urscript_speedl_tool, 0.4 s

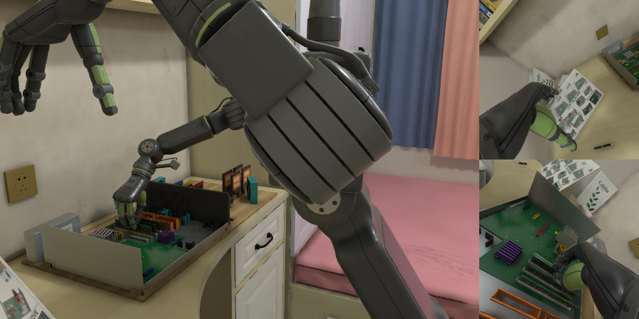R -310 477 1124, -3 100 -6, -44 -7 -90, 0, tips 15 41 123, 25 55 125, 7 55 125, -10 43 56, -22 42 52. L -208 58 499, 0 100 2, 96 0 -27, 96, tips 15 12 123, 21 -106 124, 4 -106 125, -13 -107 122, -28 -104 102. Base. Camera 531, 0 25 97, 100 1 0

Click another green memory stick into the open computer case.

speedl(in_tool([0.006, -0.021, 0.036, 0.04, 0.01, 0.00]), a=5) # right
rq_move(255) # right
set_thumb([0.015, 0.047, -0.056]) # right
set_index([-0.009, -0.031, -0.023]) # right
set_middle([-0.003, -0.028, -0.025]) # right
set_ring([0.000, 0.003, -0.003]) # right
set_little([-0.001, 0.000, -0.003]) # right
speedl(in_tool([-0.001, 0.003, 0.000, 0.00, 0.00, 0.00]), a=5) # left
rq_move(0) # left
set_thumb([0.000, 0.000, 0.000]) # left
set_index([0.000, 0.000, 0.000]) # left
set_middle([0.000, 0.000, 0.000]) # left
set_ring([0.000, 0.000, 0.000]) # left
set_little([0.000, 0.000, 0.000]) # left
set_base([0.000, 0.000, 0.000])
